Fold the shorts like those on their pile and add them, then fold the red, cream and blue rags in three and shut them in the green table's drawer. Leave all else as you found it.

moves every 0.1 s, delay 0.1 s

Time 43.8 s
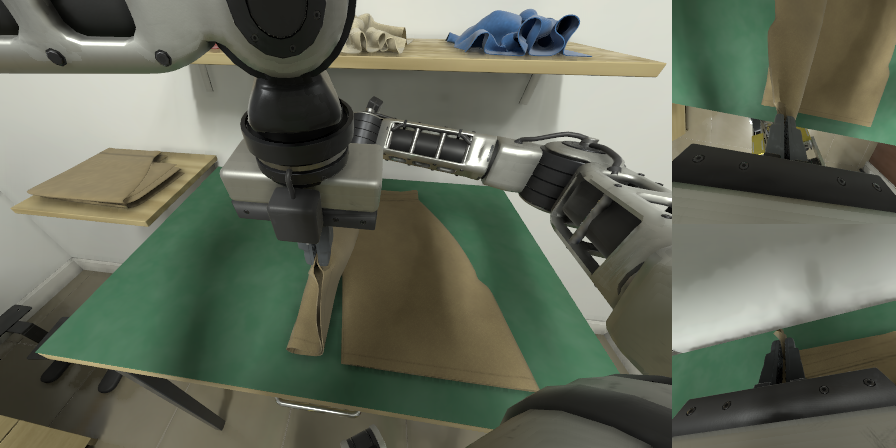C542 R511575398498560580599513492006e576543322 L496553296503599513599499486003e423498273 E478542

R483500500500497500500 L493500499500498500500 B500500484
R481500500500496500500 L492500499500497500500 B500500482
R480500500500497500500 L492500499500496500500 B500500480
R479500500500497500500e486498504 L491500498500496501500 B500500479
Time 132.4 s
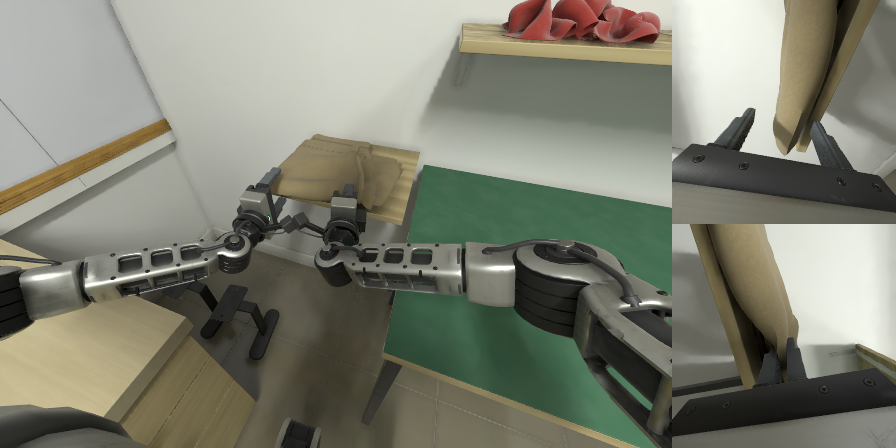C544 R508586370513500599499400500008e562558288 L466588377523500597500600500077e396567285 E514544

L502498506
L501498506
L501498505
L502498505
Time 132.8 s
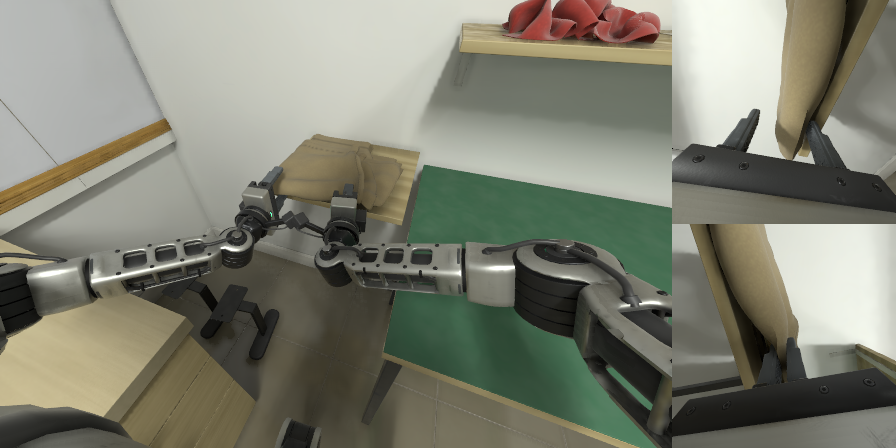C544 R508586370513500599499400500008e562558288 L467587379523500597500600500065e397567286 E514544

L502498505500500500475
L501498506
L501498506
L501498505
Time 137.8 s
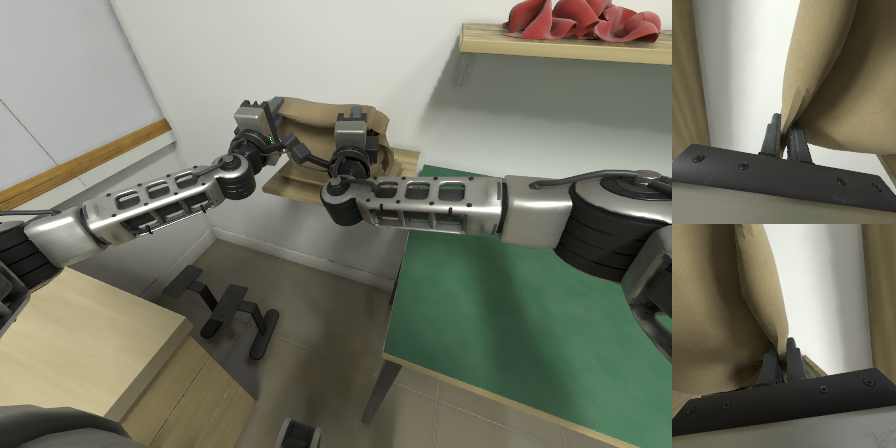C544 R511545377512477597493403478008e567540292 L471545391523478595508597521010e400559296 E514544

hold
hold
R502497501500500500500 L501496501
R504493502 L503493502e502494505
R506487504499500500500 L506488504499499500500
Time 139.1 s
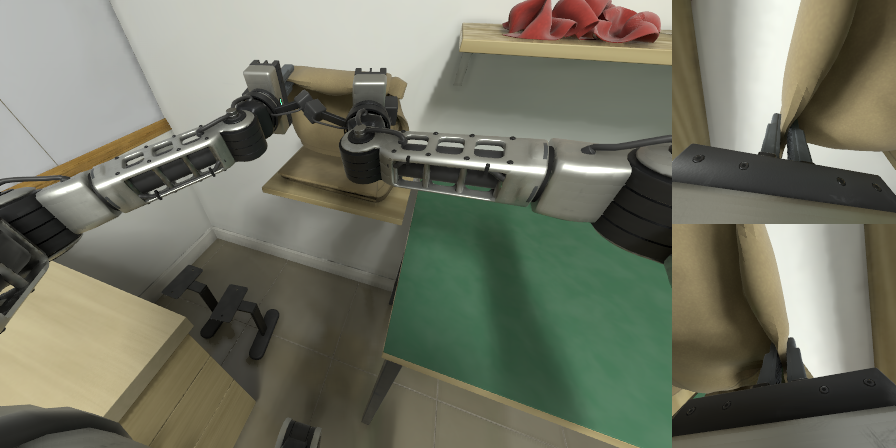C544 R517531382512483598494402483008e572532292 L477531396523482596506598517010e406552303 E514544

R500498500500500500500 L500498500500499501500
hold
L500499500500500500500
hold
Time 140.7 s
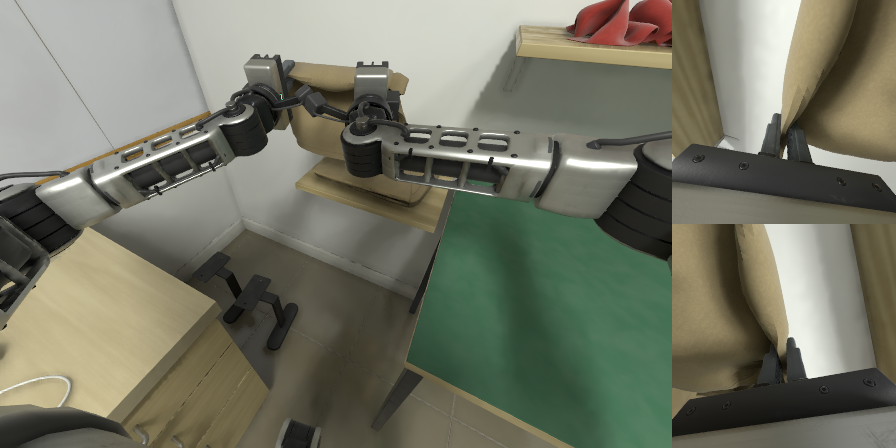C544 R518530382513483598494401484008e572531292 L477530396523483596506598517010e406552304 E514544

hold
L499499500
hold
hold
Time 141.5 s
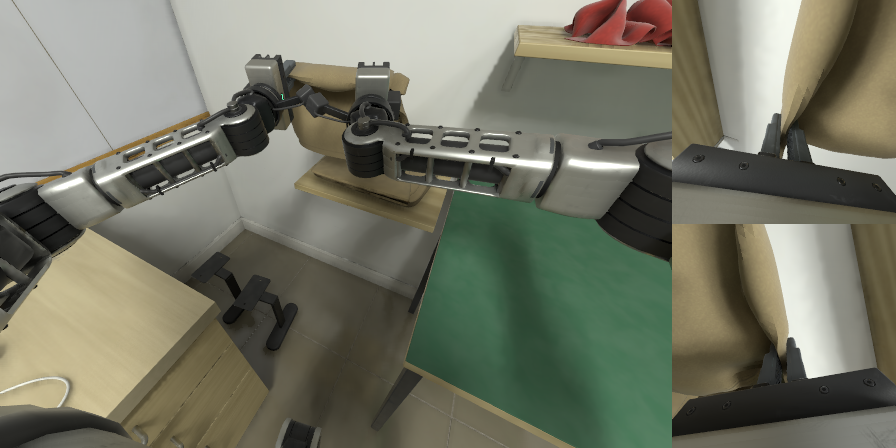C544 R518530382513483598494401484008e573531292 L478530397523483596506598517010e406552304 E514544

hold
hold
hold
hold
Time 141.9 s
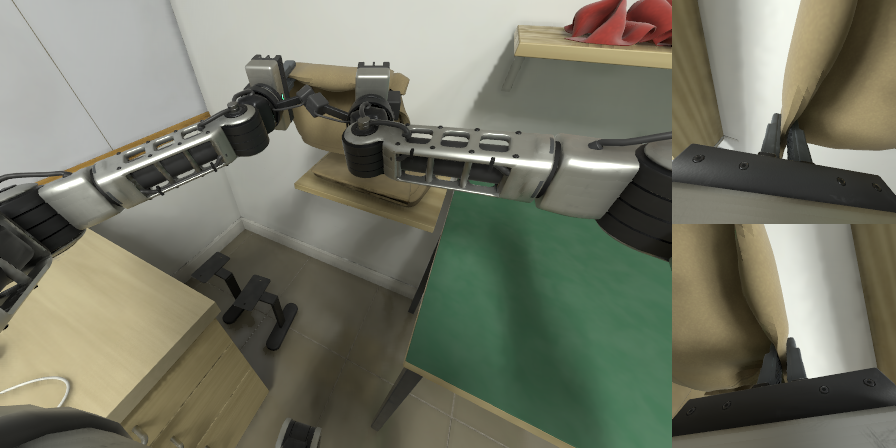C544 R518530382513483598494401484008e573531292 L478530397523483596506598517010e406552304 E514544

hold
hold
hold
hold
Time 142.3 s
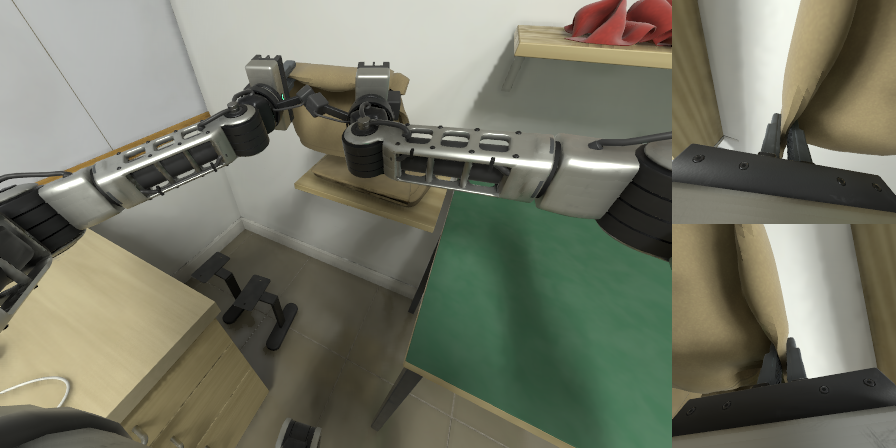C544 R518530382513483598494401484008e573531292 L478530397523483596506598517010e406552304 E514544

hold
hold
hold
hold
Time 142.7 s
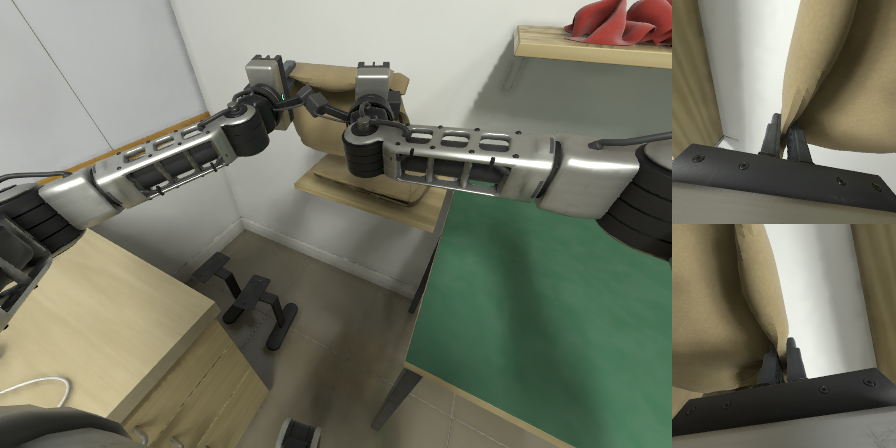C544 R518530382513483598494401484008e573531292 L478530397523483596506598517010e406552304 E514544

hold
hold
hold
hold
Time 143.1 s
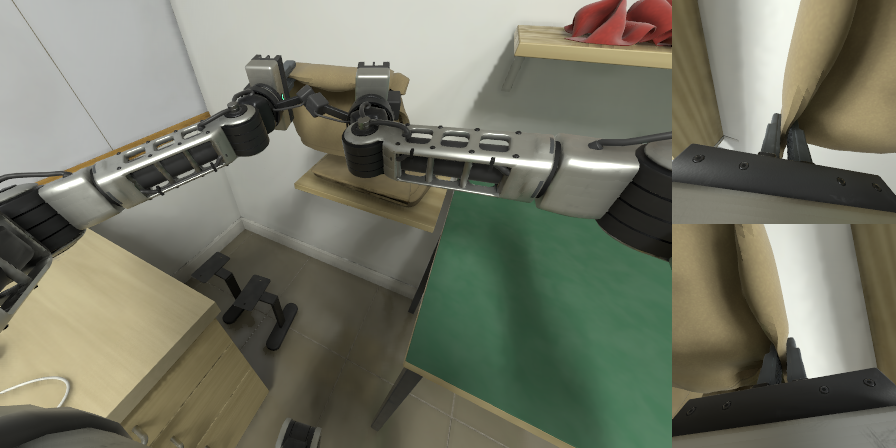C544 R518530382513483598494401484008e573531292 L478530397523483596506598517010e406552304 E514544

hold
hold
hold
hold
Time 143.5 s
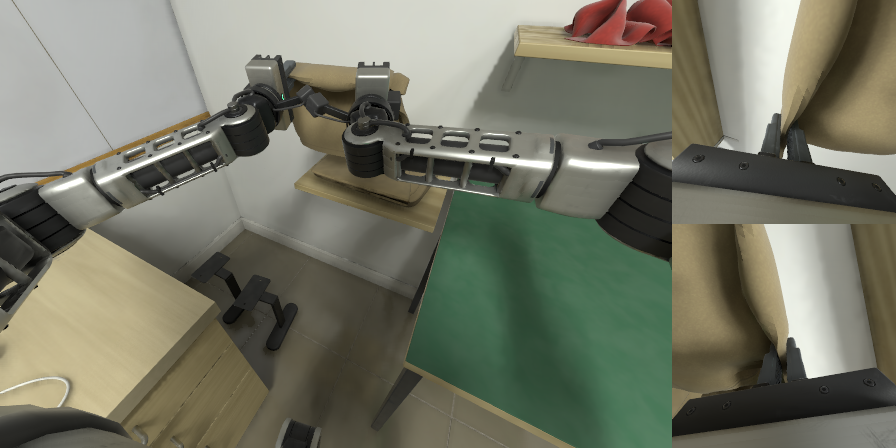C544 R518530382513483598494401484008e573531292 L478530397523483596506598517010e406552304 E514544

hold
hold
hold
hold
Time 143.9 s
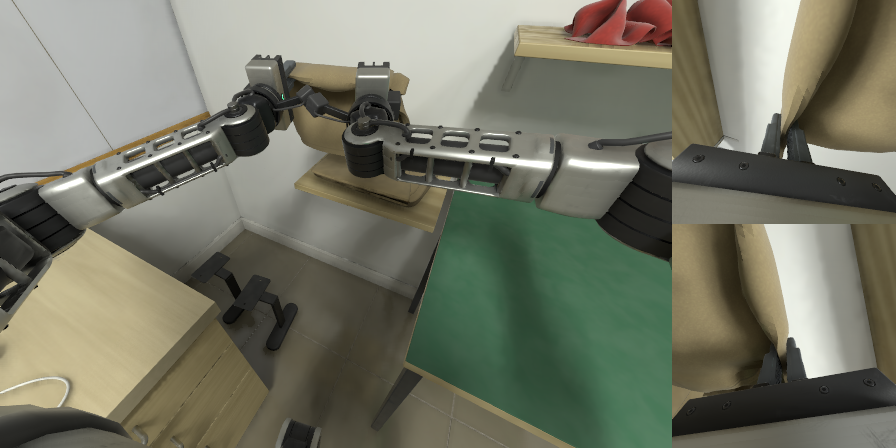C544 R518530382513483598494401484008e573531292 L478530397523483596506598517010e406552304 E514544

hold
hold
hold
hold
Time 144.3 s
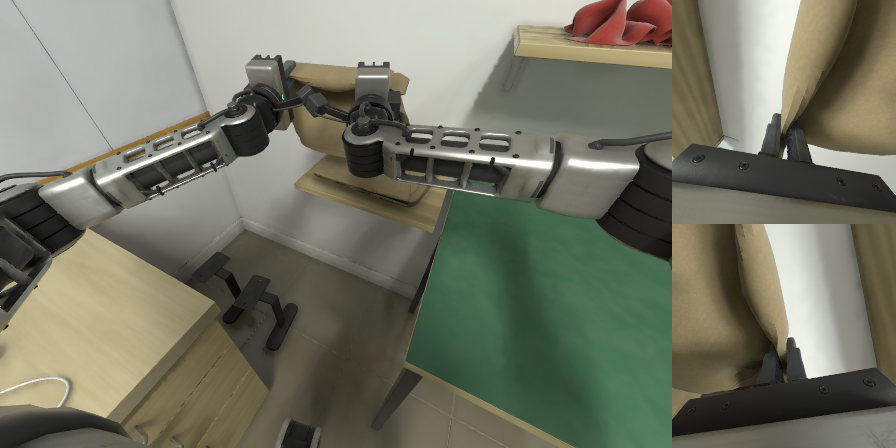C544 R518530382513483598494401484008e573531292 L478530397523483596506598517010e406552304 E514544

R502500500 L502499501
R505500501 L505499502
R509499503500501500500 L510499504500501500500
R512499504 L513500506
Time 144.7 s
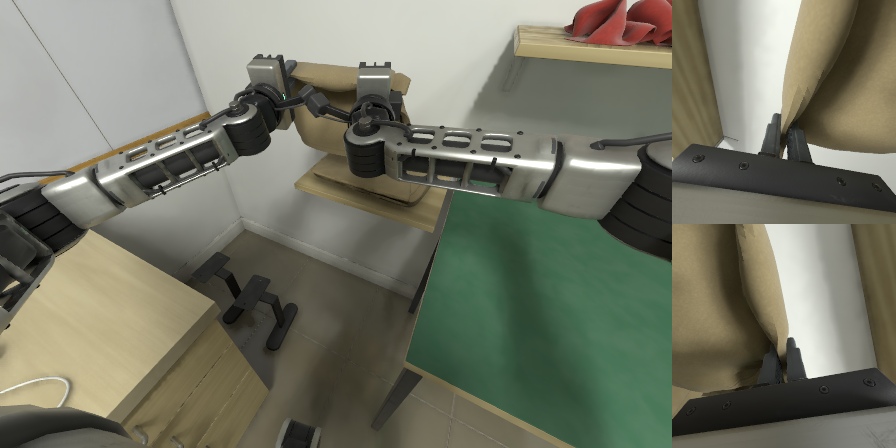C544 R519530383513483598494401484008e573531291 L479530397523483596506598517010e407552304 E514544

R514499505500502500500 L514500508499501500500
R514499506 L516500509499502500500
R514499506500502500500 L515499509
R514500506 L515499509500501500500
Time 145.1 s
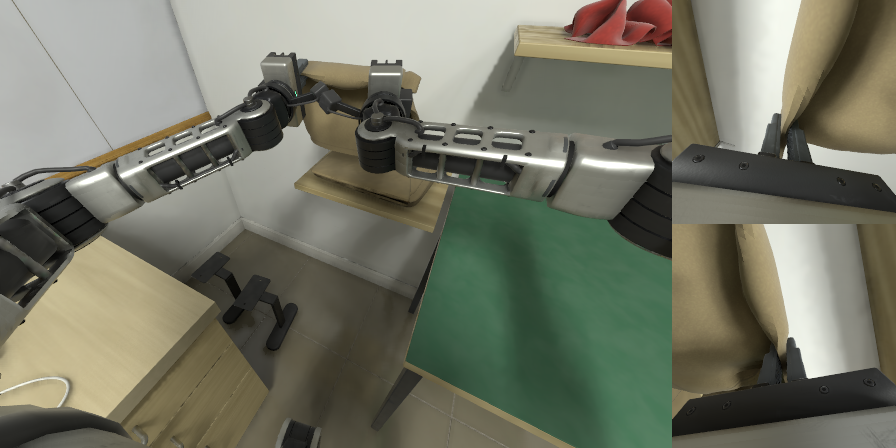C544 R524530385515484598494401484008e576531291 L485530400525484596506599515010e413552308 E514544

R514500507499501500500 L515499509500502501500
R514500507499501500500 L515499509
R513499507500502500500 L514499510500501500500
R512499508500502500500 L514500510499502500500
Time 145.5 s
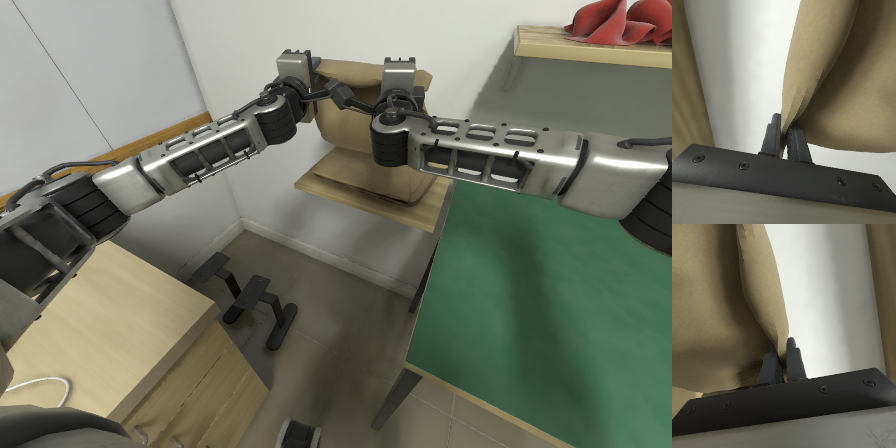C544 R530530388517485597494401486008e578531290 L491530404527484595506599515010e419552311 E514544

R512500509 L513500511
R512500509500501500500 L512499511500501500500
R512500509499502500500 L512500511500502500500
R510499510 L511500512
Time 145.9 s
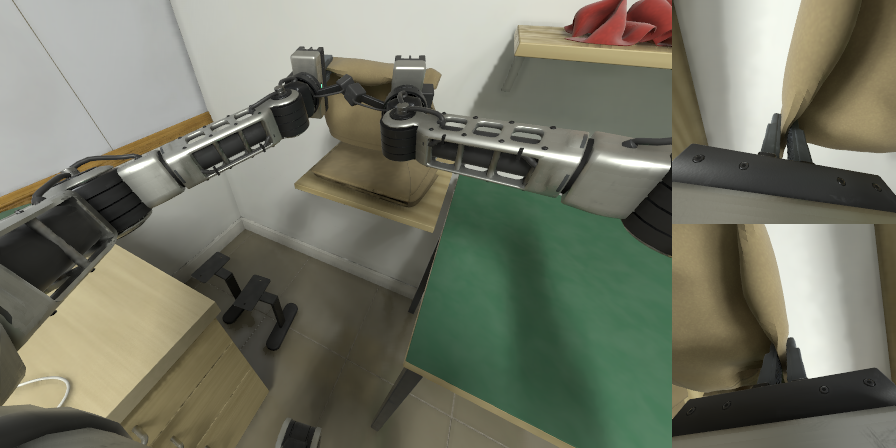C544 R535530392519485597494401486008e578532290 L497530409529485595506599514010e425551313 E514544

R509499511500502500500e496496501 L510500512499501500500
R510499511 L510499512499501500500
R508499511 L509500513
R508500512499500500500 L509500514
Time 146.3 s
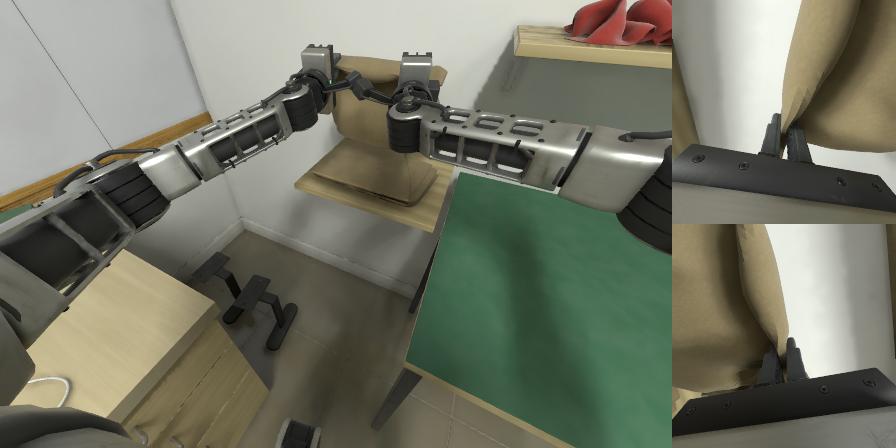C544 R540530396522486597494401487008e577531290 L501530414531486594506599512010e431550315 E514544

R508501513 L509500514
R508500512 L509500513500500500500
R508501512 L509501513
R508500513 L508500514
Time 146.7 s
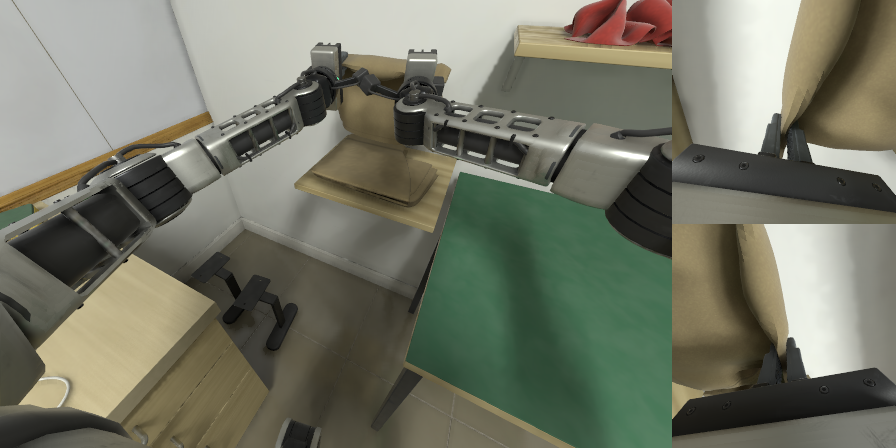C544 R543530402522487597494401488008e575531291 L505531420531487594506599512010e439549317 E514544

R508501514 L508500515500500500500
R508500514 L508500515
R508501514500500500500 L508501514
R508501514 L508500514
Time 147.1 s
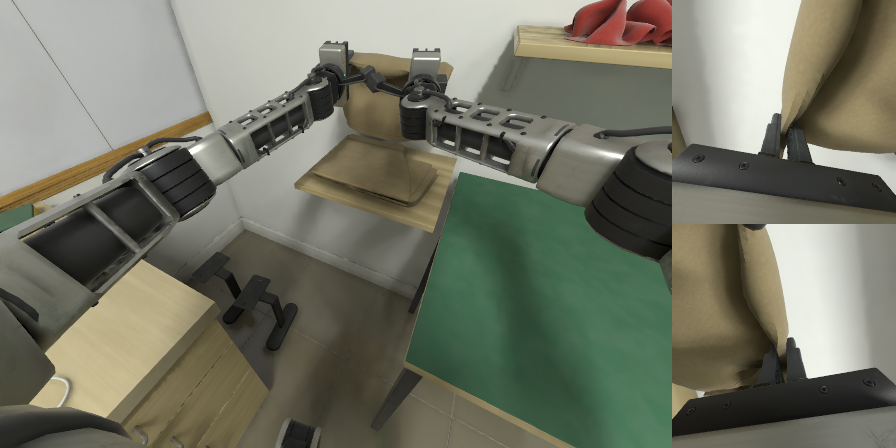C544 R547531408522487597494401488008e571532292 L509531427532487594506599512010e448547318 E514544

R508501514 L507500514
R507500512499500500500 L507500513499500500500
R505500509 L505500510
R504500506 L503500506
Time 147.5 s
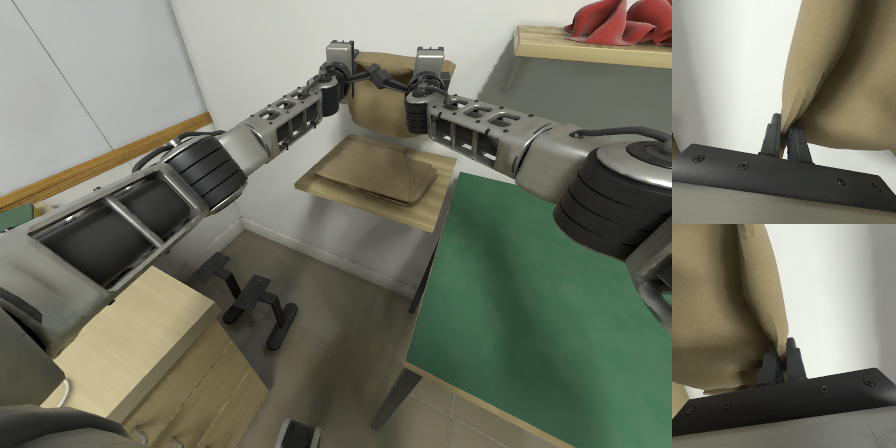C544 R550531414522488597494401489008e564533293 L512531433532487594506599511010e460543318 E514544

L502502503
hold
hold
R500499500
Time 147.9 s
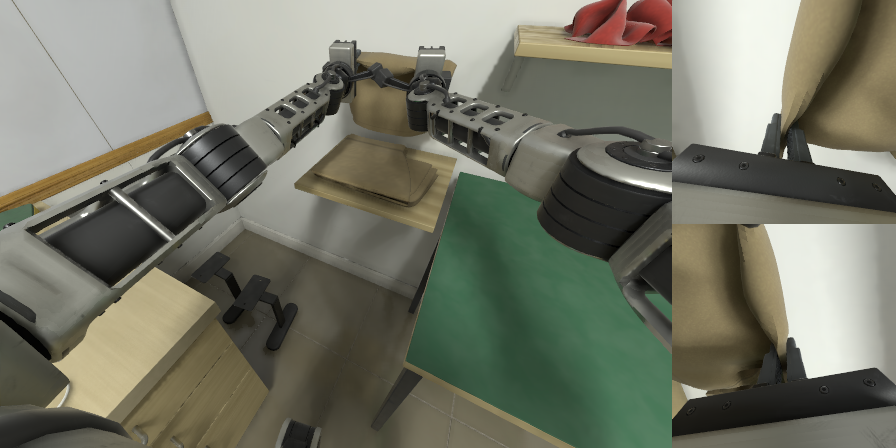C544 R551532415522488597494401489008e561533293 L513532435532488594506599511010e466540317 E514544

L500499499500500501500
hold
hold
hold
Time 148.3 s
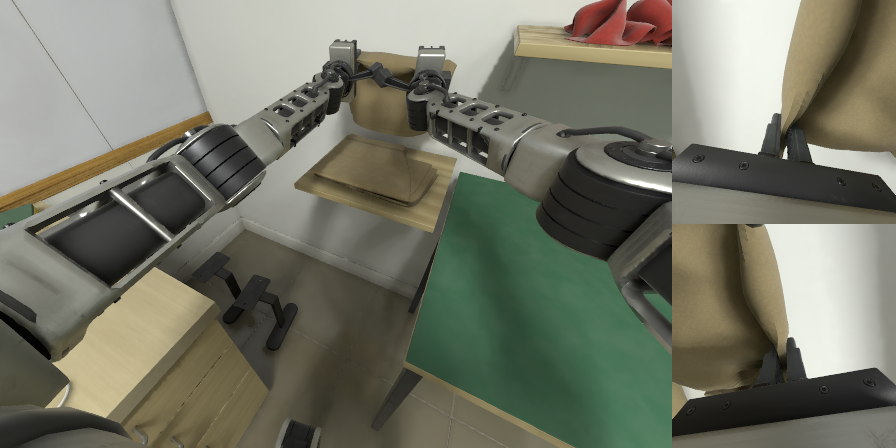C544 R551532415522488597494401489008e561533293 L513532434532488594505599511010e465540317 E514544

hold
L499499500
hold
hold
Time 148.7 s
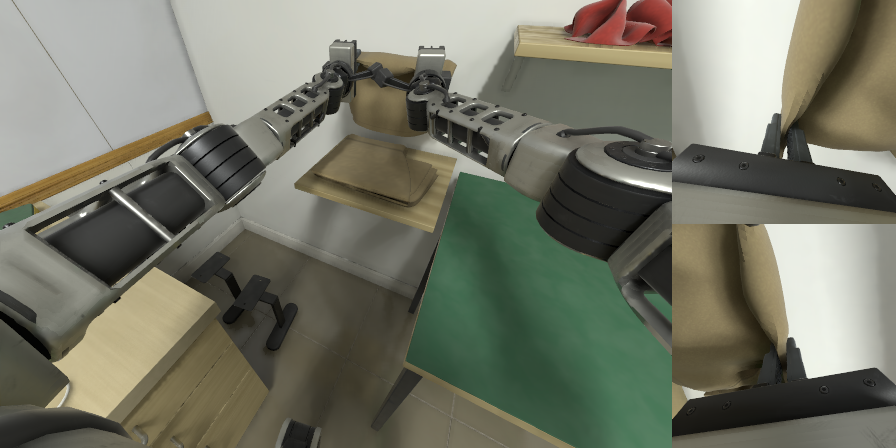C544 R551532415522488597494401489008e561533293 L513532434532488594505599511010e465540317 E514544

hold
hold
hold
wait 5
R497499494 L497499494501499499500
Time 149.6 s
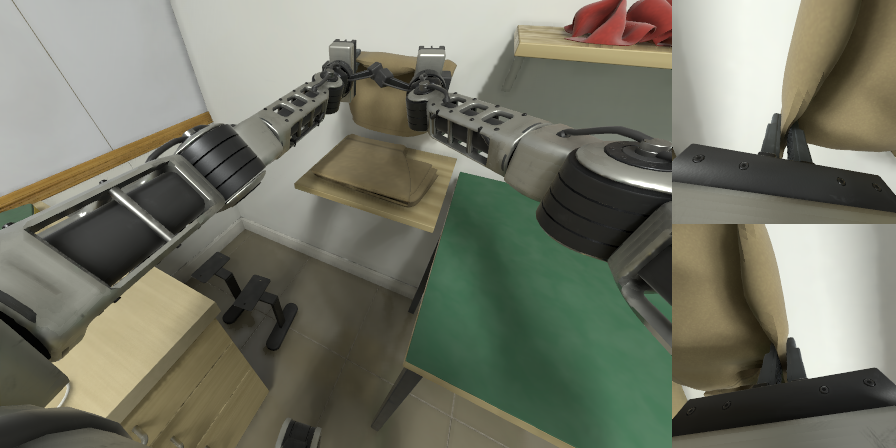C544 R551532415522488597494401489008e561533293 L513531434532488594505599511010e465540317 E514544

R494499489 L493498489501498499500e473520502
R492498483501500501500 L489500483500498500500e464523501
R488499475e527495496 L486499475
R489499477 L489500477
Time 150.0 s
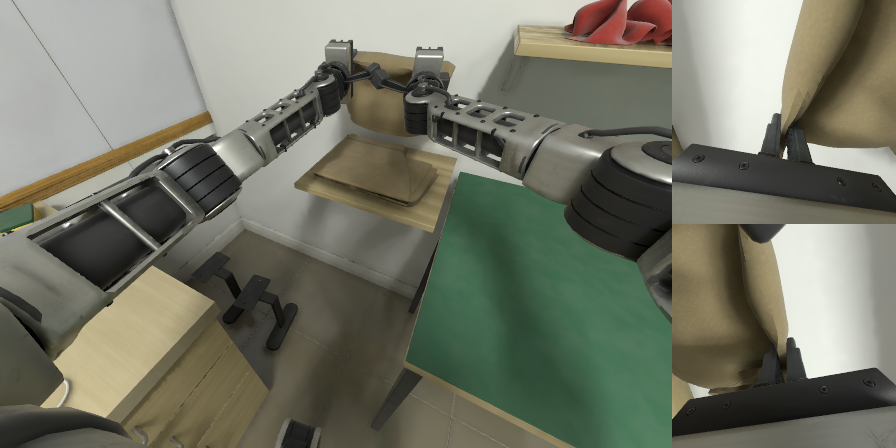C544 R548531410522488597495401489008e567533293 L510531429530488595506599511010e456546318 E514544

R499499496 L498500496
R509500516 L508500516
R512502524499500500500 L512499524499499500500
R509518518496500502500 L509518518496499502500
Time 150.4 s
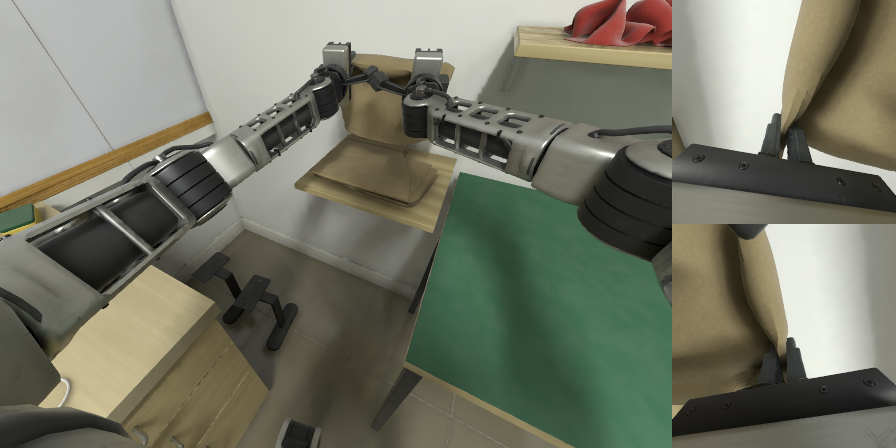C544 R548532410522488597495401489008e570532292 L510532429530488595506599511010e452549317 E514544

R502558504490500505500 L502559503490500505500
R494586490486500507500 L494585490486500507500
R487574478485500507500e517521495 L487573479485500507500
R485549469486500507500 L485549470486500507500
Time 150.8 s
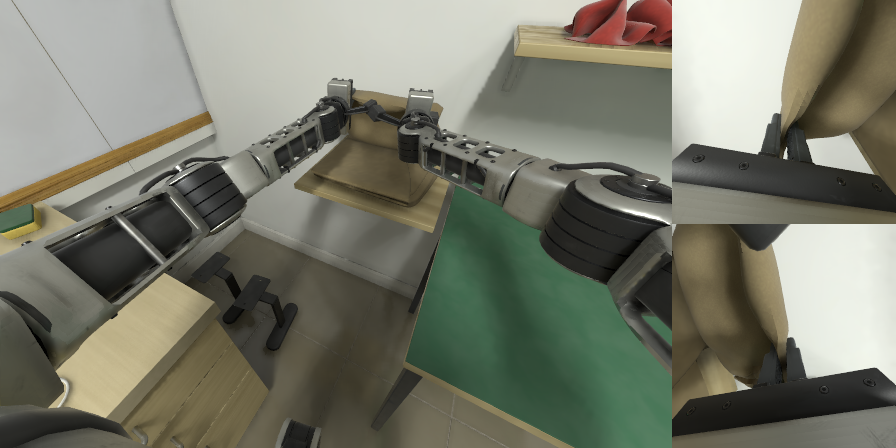C544 R548557410522505597503400504008e565540292 L510556429530504595498600496010e456552316 E514544

R483538465487499507500 L484540465487500507500
R483538466487500506500 L483539465487500507500
R484532469488500506500 L484533468487500506500
R485526473489500505500 L486526472489500505500e472497496
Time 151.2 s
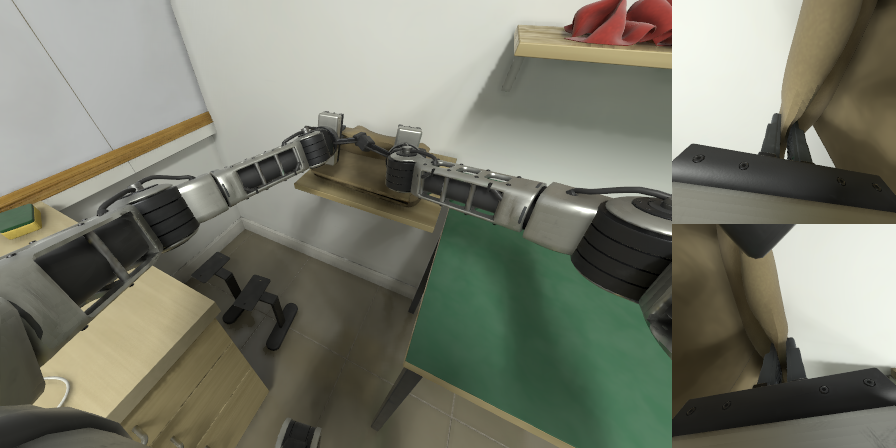C544 R541573396521525595512403523008e574545290 L503573415528525593489597477010e438558314 E514544

R489520478492500504500 L489519478492500504500e479496497
R491516483494500503500 L491514483494500503500e485500496
R495508491 L495507490
R498502497
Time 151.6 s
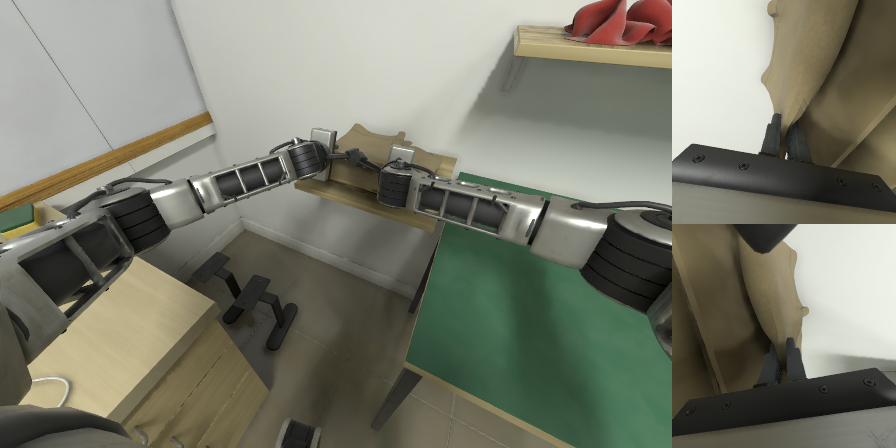C544 R537581387519536591517407533008e577548288 L499581406527537589484593467010e429558312 E514544

L500500500
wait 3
R499500499 L499500499
R498501497 L498501498501501500500
R497502496501500499500 L497502497
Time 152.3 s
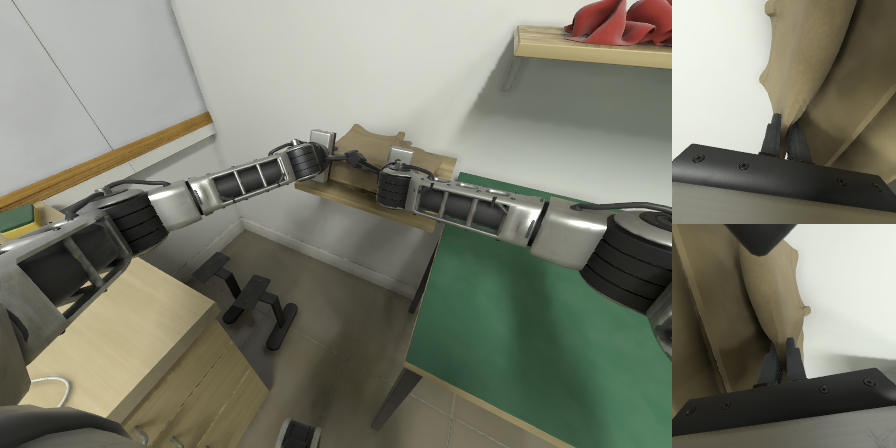C544 R536581387519536591517407533008e577548288 L499581406527536589484593467010e428559312 E514544

R497503496501501499500 L497502496501501499500
R497503496501501499500 L498502496501501499500
R497502495501501499500 L498503496502501499500
R497502495501501499500 L497503496502501499500
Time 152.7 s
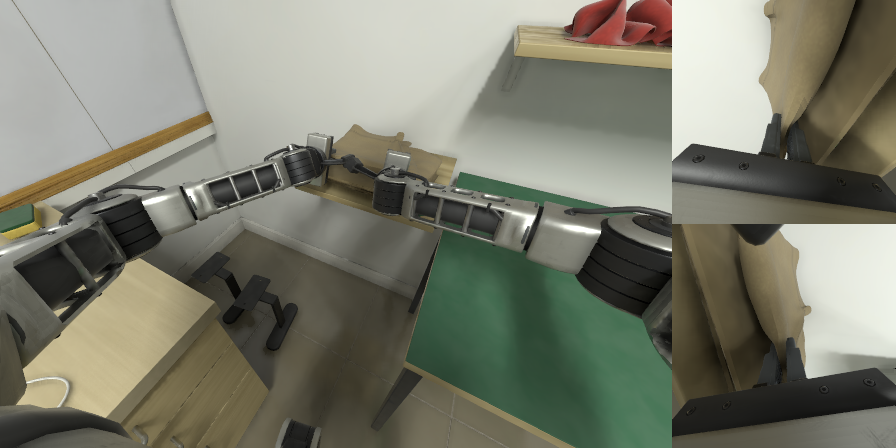C544 R535582385521534592516406531008e577549288 L498582404529535589484594469010e426560310 E514544

R497503496501500499500 L497502496501501499500
R497503496502500499500 L497502496501501499500
R498502496 L498503495501501499500
R497502496501501499500 L497503496502501499500
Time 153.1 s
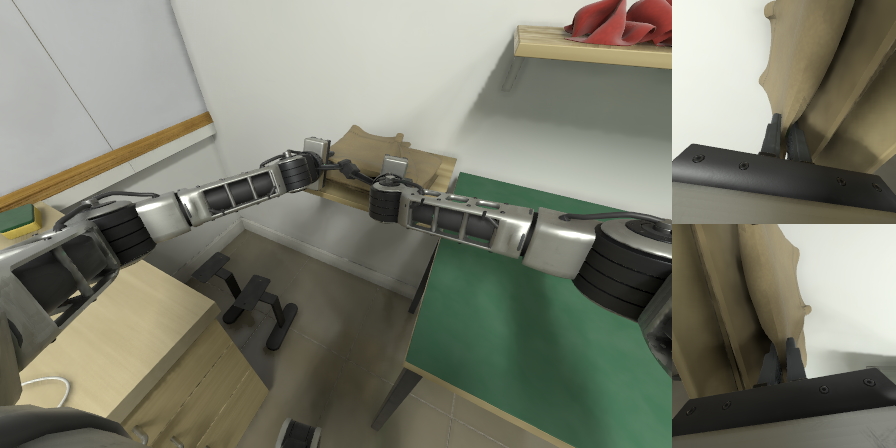C544 R534584384522531592515405529008e576550288 L496584403531532590485595471010e423561309 E514544

R498502497
L499501499
hold
hold
hold
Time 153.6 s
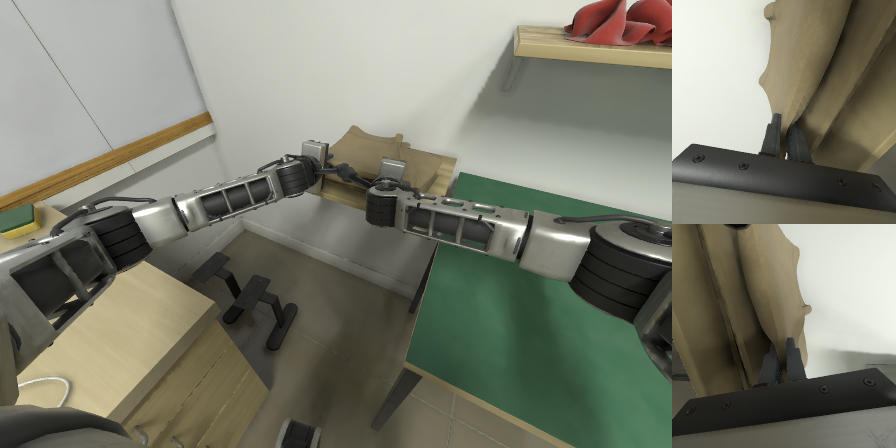C544 R533584383523531592514405528008e576551288 L496584402532531590486595473010e422563308 E514544

R500499499500500500517 L499498500500500500515
R500497499 L499497499
hold
R500499499501501500504 L499499499500500500504
R498500494501501499500 L497499494500500499500
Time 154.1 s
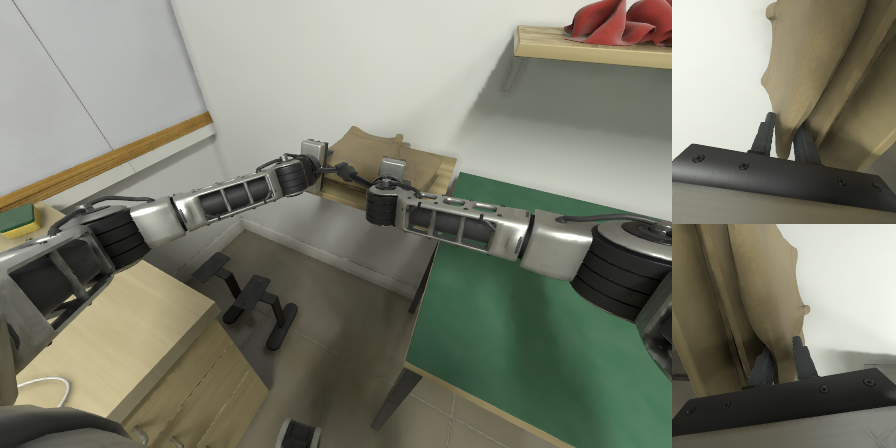C544 R534583382523531592514405528025e576551288 L495583402532531590486595473025e422562308 E514544

R495500488501500499504e503499499 L495500488501500499505
R495499485502500499500e504500499 L494500485
R495499484502500499504e504500499 L494500485501500499504
R495501484 L494500486502500499500
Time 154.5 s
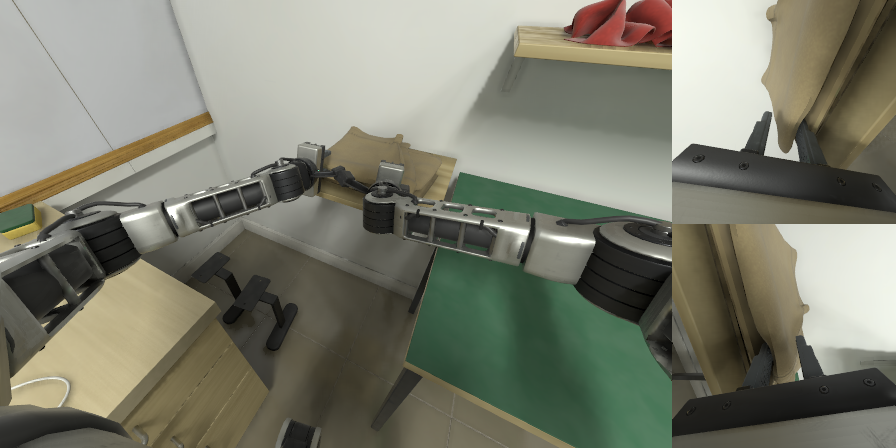C544 R532583378524528593513404526033e577551287 L494583397532530590487595473034e418563305 E514544

R495500485501500499505 L493501486502500499504
R495501485502500499500 L493500486
R495501485502500500504 L493501486501500499504
R496502485501500500500 L494502486501500499500
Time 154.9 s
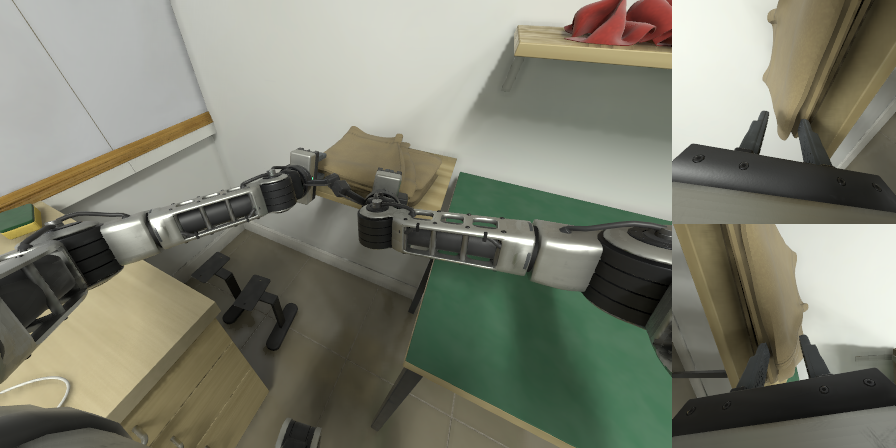C544 R530583372524526594512404524042e578552287 L491583391532527591488596476042e413565302 E514544

R496502485501500499504 L494502486502500500505
R496503485 L493502486
R496503485501501500500 L493503487501500499500
R498501487500502501500 L493502489499501498500
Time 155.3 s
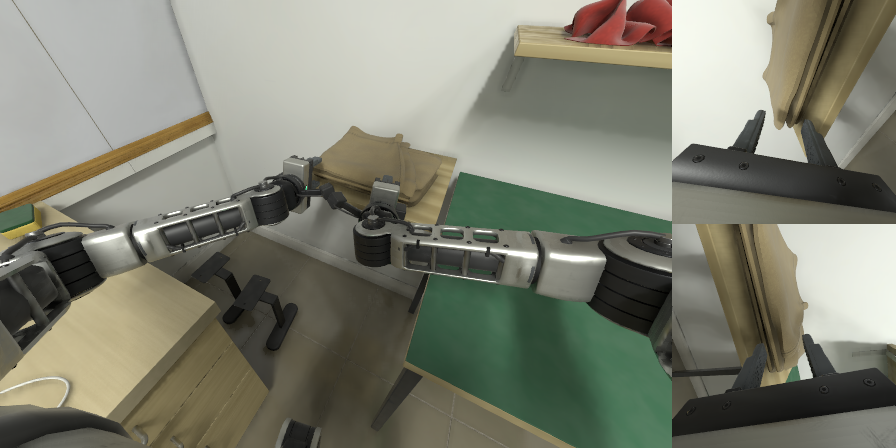C544 R528584365524524594511403522050e579554286 L488584385532525591488597478051e409566298 E514544

R500499488499504502500 L492499491497501497500
R503496484497508505500 L488496490494502496500
R505495477496511507500e497501501 L485495487491503495500
R507494473495513508500 L483494484489503494500
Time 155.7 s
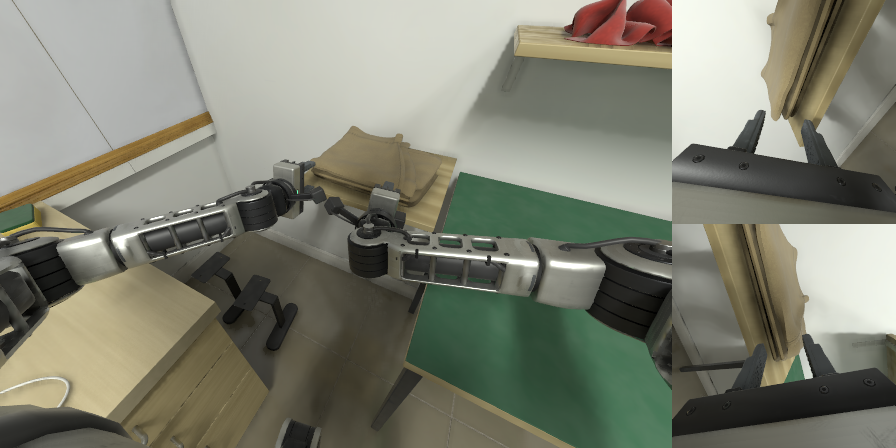C544 R528584359529527592516404523050e579555285 L484584381535528590492596473051e403564295 E514544

R510494473495514509500 L483494483488503494500
R513494474495513511500 L484493484488499493500
R515494475496511512500 L486493485487495493500
R517494475497509513500 L487495486487493493500
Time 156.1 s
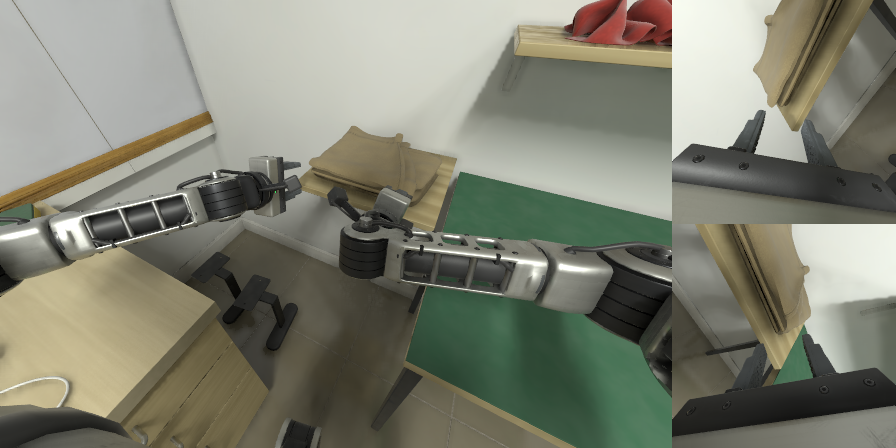C544 R532581347541538583534409525050e580557284 L477581374540538583500591458051e394555290 E514544

R518494474497508513500 L487495487487492493500
R520494474497508514500 L487494487486491493500
R522495474497509514500 L488494487486491493500
R524495474497509514500e523495488 L488495487486491493500
